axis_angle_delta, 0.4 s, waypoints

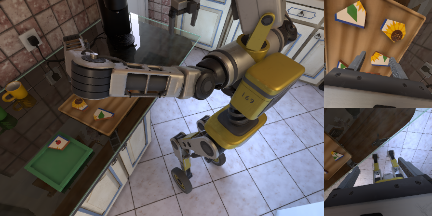R 340 31 1129, 0 0 -100, 0 -100 0, 110. L 399 463 965, -1 0 -100, 83 55 0, 68. Base. Camera -189 540 1551, 45 -36 -82, -59 -81 3

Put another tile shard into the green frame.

right position: 0.0 0.0 0.0; rotation: 0.61 0.79 -0.08 0.1
left position: 6.9 -9.4 -0.9; rotation: -0.12 -0.17 0.98 2.8; gripper: 7.4
base: 0.0 0.0 0.0
